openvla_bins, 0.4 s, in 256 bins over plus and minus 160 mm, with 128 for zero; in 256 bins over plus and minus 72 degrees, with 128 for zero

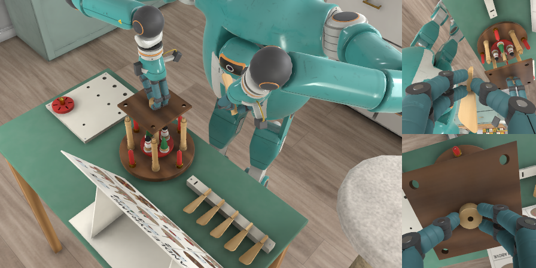R -126 -93 1094, -3 69 72, 56 61 -56, 20, tips 0 -19 145, 12 18 146, -12 19 146. L 78 -65 919, -17 20 96, -96 18 -21, 1, tips 0 10 145, 12 -8 146, -12 -8 147. Base. Camera 976, 4 -66 -75

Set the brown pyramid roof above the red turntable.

127 145 148 128 128 128 11 128 128 128 128 128 128 128 127 127 128 128 128 128 128 128 0 128 128 128 128 128 128 128 128 128 128 128 128
